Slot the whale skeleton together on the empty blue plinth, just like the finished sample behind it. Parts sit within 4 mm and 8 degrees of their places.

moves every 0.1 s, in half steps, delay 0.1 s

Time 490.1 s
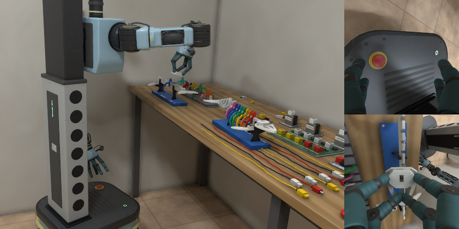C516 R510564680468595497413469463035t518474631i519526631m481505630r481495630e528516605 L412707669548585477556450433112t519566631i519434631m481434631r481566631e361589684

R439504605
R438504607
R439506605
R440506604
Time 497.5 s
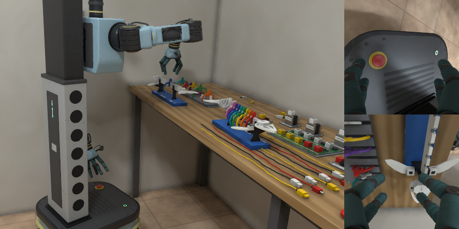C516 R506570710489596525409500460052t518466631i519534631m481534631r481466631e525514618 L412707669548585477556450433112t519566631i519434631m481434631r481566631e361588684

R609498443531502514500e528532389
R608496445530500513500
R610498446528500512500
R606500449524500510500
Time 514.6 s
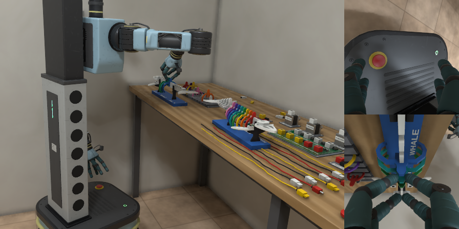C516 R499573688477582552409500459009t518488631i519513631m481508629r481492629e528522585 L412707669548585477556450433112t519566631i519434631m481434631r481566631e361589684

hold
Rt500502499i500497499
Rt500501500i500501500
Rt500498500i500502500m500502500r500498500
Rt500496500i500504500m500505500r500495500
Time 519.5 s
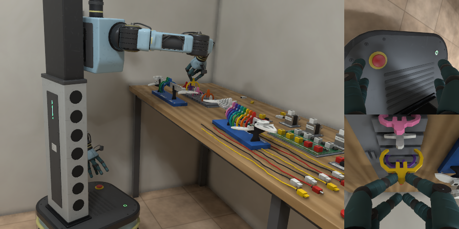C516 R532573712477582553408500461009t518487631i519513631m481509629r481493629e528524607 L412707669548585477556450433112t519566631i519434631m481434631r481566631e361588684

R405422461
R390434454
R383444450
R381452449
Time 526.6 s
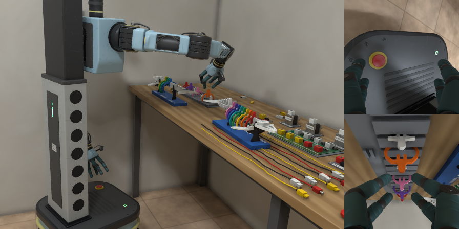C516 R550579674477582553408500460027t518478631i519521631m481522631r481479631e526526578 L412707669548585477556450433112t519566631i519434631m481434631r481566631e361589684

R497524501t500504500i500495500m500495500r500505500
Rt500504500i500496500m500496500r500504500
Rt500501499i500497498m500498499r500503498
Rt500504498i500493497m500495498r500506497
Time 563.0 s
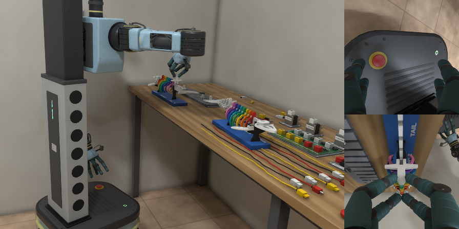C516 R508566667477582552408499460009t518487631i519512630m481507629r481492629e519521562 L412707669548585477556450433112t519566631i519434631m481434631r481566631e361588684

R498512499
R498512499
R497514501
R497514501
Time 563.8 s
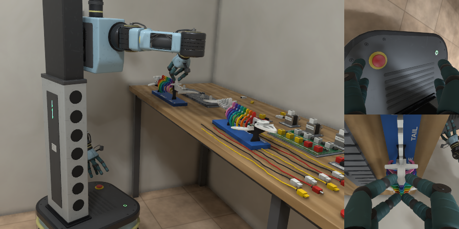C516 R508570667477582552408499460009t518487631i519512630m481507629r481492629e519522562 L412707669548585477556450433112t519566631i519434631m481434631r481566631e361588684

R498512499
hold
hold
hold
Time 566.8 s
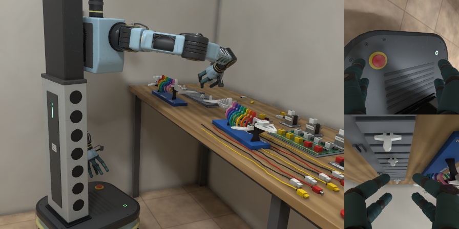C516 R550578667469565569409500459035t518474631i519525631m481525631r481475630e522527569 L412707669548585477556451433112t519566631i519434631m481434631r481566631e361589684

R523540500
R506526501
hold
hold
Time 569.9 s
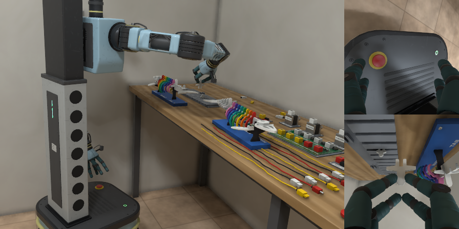C516 R536569664470564570408500460009t518487631i519512631m481508629r481492629e517524559 L412707669548585477556450433112t519566631i519434631m481434631r481566631e361589684

R388466486
R400478488
R420492490
R448506493
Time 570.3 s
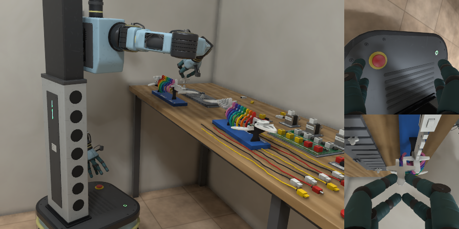C516 R515563662470564570408501460009t518487631i519512631m481508629r481492629e510523550 L412707669548585477556450433112t519566631i519434631m481434631r481566631e361589684

R474516497
R491514499
hold
hold
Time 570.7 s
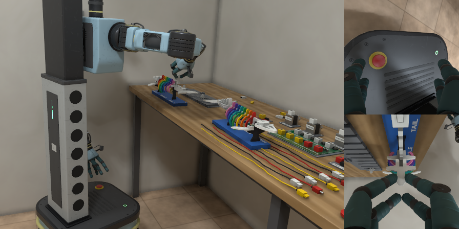C516 R511565661469564570408500460009t518487631i519512631m481508629r481492629e509523549 L412707669548585477556450433112t519566631i519434631m481434631r481566631e361589684

hold
hold
R497504501498500499500
R496508502
R496512502498502499500
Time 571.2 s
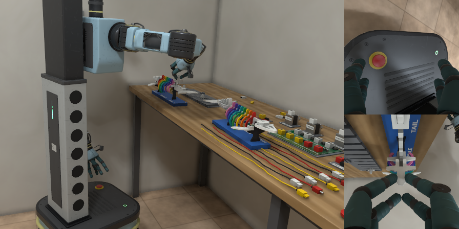C516 R511566661469564570408500460009t518487631i519512631m481508629r481492629e509523549 L412707669548585477556450433112t519566631i519434631m481434631r481566631e361589684

R497512501
R498512499
R498514499
R497514501
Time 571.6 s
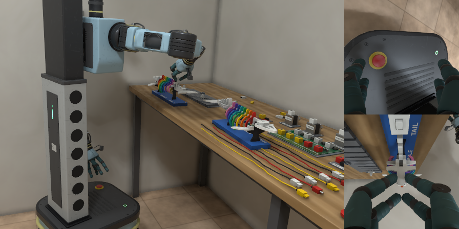C516 R511568661470565570408500460009t518487631i519512631m481508629r481492629e510523549 L412707669548585477556450433112t519566631i519434631m481434631r481566631e361589684

R497514501
R497512501
R498512499
R500512500
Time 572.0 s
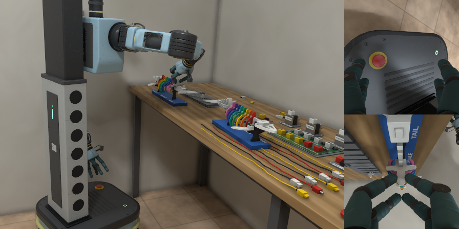C516 R510571662470565570408500460009t518487631i519512631m481508629r481492629e510523550 L412707669548585477556450433112t519566631i519434631m481434631r481566631e361589684

R500512500
R499510502
R497506501
hold
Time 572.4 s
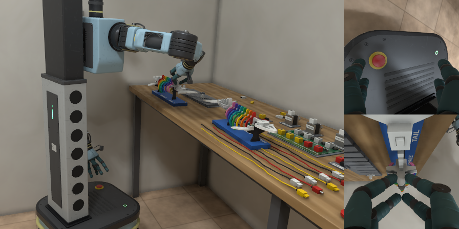C516 R511573662470565570408500461009t518487631i519512631m481508629r481492629e510523550 L412707669548585477556450433112t519566631i519434631m481434631r481566631e361589684

hold
hold
Rt500502499i500497499
Rt500499500i500501500
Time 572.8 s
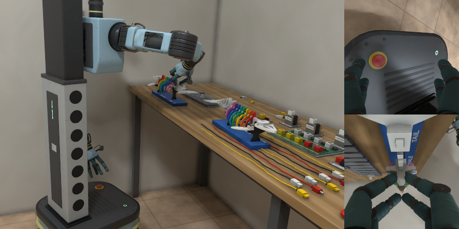C516 R511573662470565570408500461009t518487631i519512631m481508629r481492629e510523550 L412707669548585477556450433112t519566631i519434631m481434631r481566631e361589684

Rt500497500i500503500m500503500r500497500
Rt500496500i500505500m500505500r500495500
Rt500488500i500512500m500514501r500486501
Rt500490500m500514501r500486501
Rt500493500m500512502r500488502
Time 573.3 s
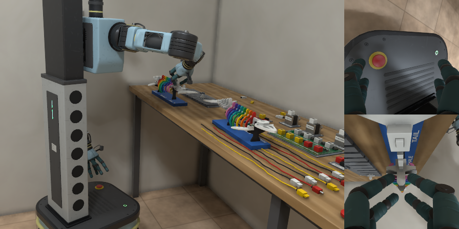C516 R511573662470565570408500461029t518477631i519521631m481518630r481482630e510523550 L412707669548585477556450433112t519566631i519434631m481434631r481566631e361589684

R498498499m500507501
Rm500504501
hold
R497492501r500499500
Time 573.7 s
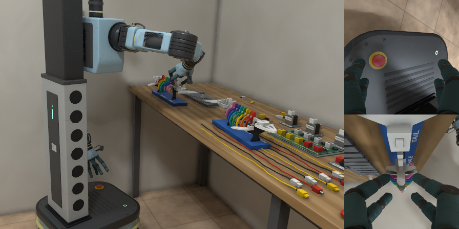C516 R511573661470565570408500461034t518475631i519525631m481524631r481476631e510523550 L412707669548585477556450433112t519566631i519434631m481434631r481566631e361589684

R497480501r500499500
R499458509
R501434519498500499500
R506436550
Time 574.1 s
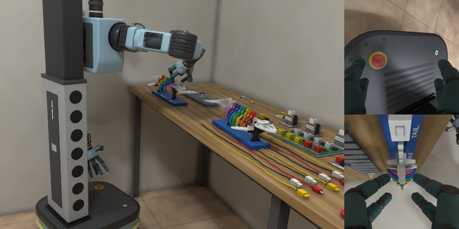C516 R511567662470565570408500461034t518475631i519525631m481525631r481475631e510523550 L412707669548585477556450433112t519566631i519434631m481434631r481566631e361589684

R511460585497500498500e560500576
R516494616e573500609 Le499500502
R519520631497500498500
R519534634
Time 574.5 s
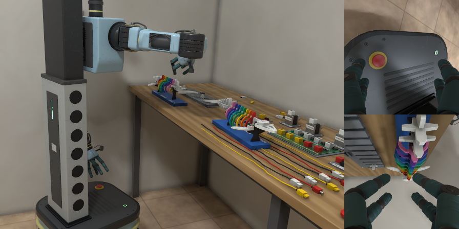C516 R513563676470566568408499460034t518475631i519525631m481525631r481475631e518523560 L412707669548585477556450433112t519566631i519434631m481434631r481566631e361588684

R518536633498500496500
R516538632498502496500
R518538633498502496500
R518538633498502496500
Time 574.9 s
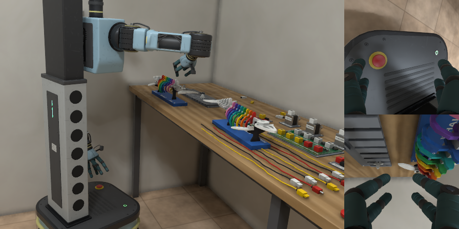C516 R517570702470568567409499460034t518475631i519525631m481525631r481475631e528525590 L412707669548585477556450433112t519566631i519434631m481434631r481566631e361589684

R518538633498502496500
R517538630498502496500
R518538628498502496500
R515540613
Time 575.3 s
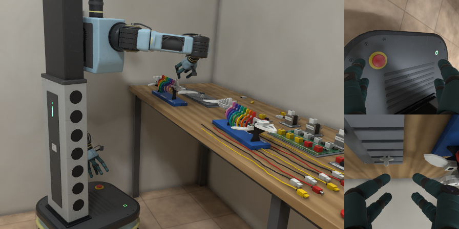C516 R520575722470570565409499459034t518475631i519525631m481525631r481475631e528528608 L412707669548585477556450433112t519566631i519434631m481434631r481566631e361589684

R513544593499502497500
R509542561
R505538531
R502528508
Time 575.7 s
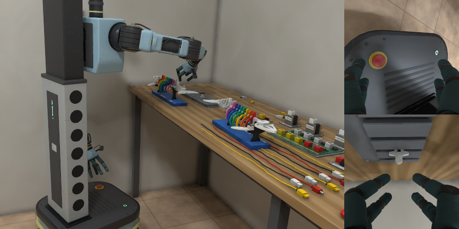C516 R522583737471571564409499460034t518475631i519525631m481525631r481475631e520534628 L412707670548585477556450433112t519566631i519434631m481434631r481566631e361589684

hold
hold
hold
hold
hold
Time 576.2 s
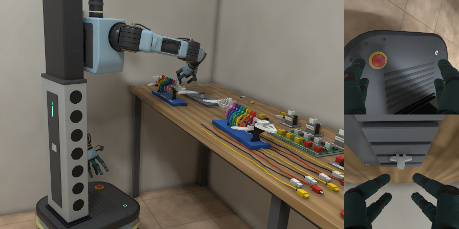C516 R522585738472571565408500460034t518475631i519525631m481525631r481475631e520534628 L412707669548585477556450433112t519566631i519434631m481434631r481566631e361589684

R498500499t500501500i500499500m500499500r500501500
R501510498t500512500i500489500m500488500r500512500
R501520498
R501530498t500512500i500488500m500488500r500512500
R501530498t500502499i500497499m500496499r500503499
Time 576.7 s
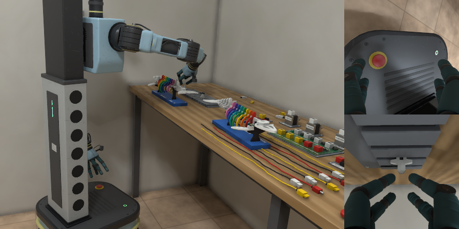C516 R522588738472571565408500460017t518485631i519517631m481516631r481484631e520535629 L412707669548585477556450433112t519566631i519434631m481434631r481566631e361589684

R499522497t500504499i500493498m500493498r500507498
Rt500501500i500499500m500498500r500501500
Rt500505499i500494498m500494498r500506498
hold
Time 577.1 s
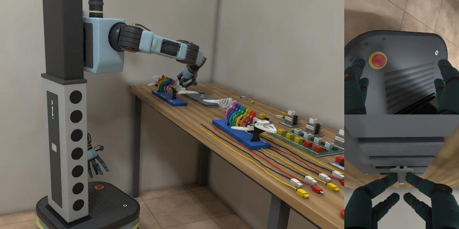C516 R523591737472571565408500460010t518487631i519514631m481510630r481489630e519538629 L412707669548585477556450433112t519566631i519434631m481434631r481566631e361589684

Ri500493498m500496498r500505498
Rr500503499
hold
Ri500494498
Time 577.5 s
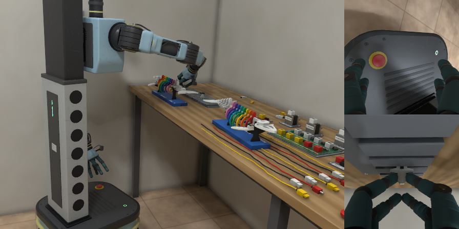C516 R523591737472571565408500460009t518488631i519513631m481507629r481493629e519538629 L412707669548585477556450433112t519566631i519434631m481434631r481566631e361589684

Rm500499500
R498496499
R498486499
R499472497
R498446492
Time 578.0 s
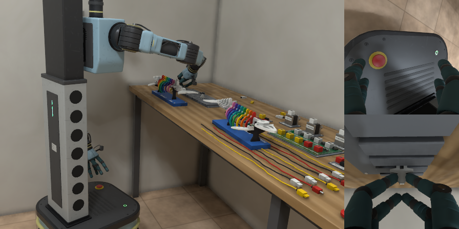C516 R523590738472571565408500460009t518488631i519513631m481507629r481493629e519537629 L412707669548585477556450433112t519566631i519434631m481434631r481566631e361589684

R498424480
R494412450
R489418420e541446413
R485434390497498501500
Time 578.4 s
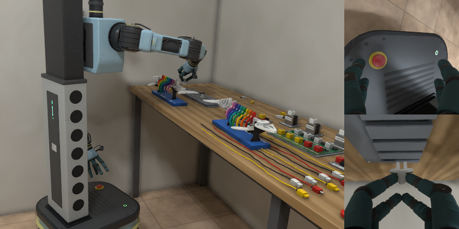C516 R522580735472571565408500460009t518488631i519513631m481507629r481493629e522531624 L412707670548585477555450433112t519566631i519434631m481434631r481566631e361589684

R485448375
R484458368
R482464367
R481464366
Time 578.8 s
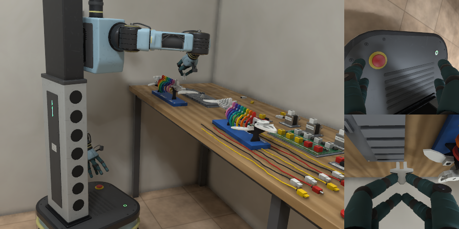C516 R520569712473571565408500460009t518488631i519513631m481507629r481493629e529523598 L412707669548585477555450433112t519566631i519434631m481434631r481566631e361589684

R481464366
R482464367497498501500
R482464367
R481464369
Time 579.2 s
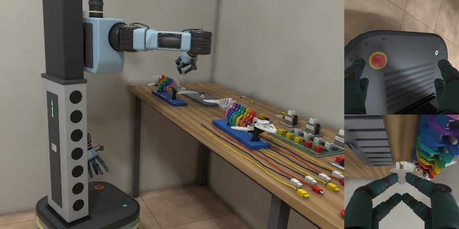C516 R517563690473571564408500461009t518488631i519513631m481507629r481493629e525521575 L412707669548585477556450433112t519566631i519434631m481434631r481566631e361589684

R481466369
R480476371497498501500
R483492379
R485522406
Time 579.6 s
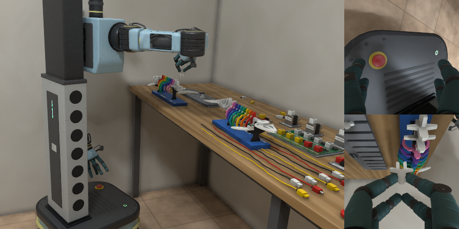C516 R515558670473572564408500461009t518488631i519513631m481507629r481493629e518522560 L412707669548585477556450433112t519566631i519434631m481434631r481566631e361589684

R490546441
R494552471
R497542489
R498524496
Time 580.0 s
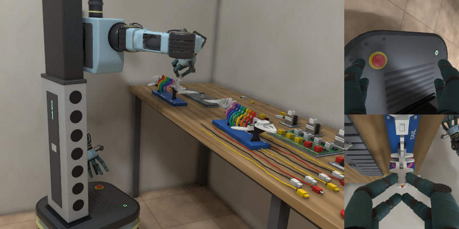C516 R513564657472572564408500460009t518488631i519513631m481507629r481493629e509523549 L412707669548585477556450433112t519566631i519434631m481434631r481566631e361589684

hold
hold
hold
hold
